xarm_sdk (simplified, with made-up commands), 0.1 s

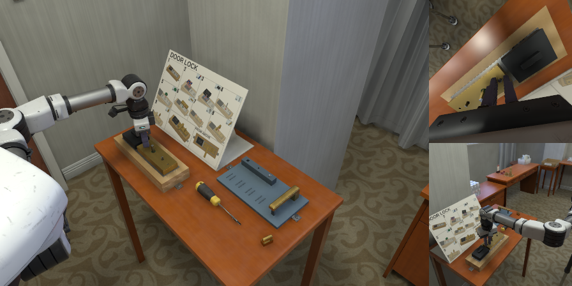R 764 174 83, 0 1 -100, 72 69 0, 14. Base. Camera 79 -504 865, 65 38 -65, 48 -88 -4
arm.set_servo_cartesian([763.5, 173.5, 82.8, 179.7, -0.2, 134.0])
arm.set_gripper_position(112)
base.move(0.0, 0.0, 0.0)

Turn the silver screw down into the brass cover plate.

arm.set_servo_cartesian([763.5, 173.5, 82.2, 179.7, -0.2, 132.5])
arm.set_gripper_position(3)
base.move(0.2, 0.0, 0.0)
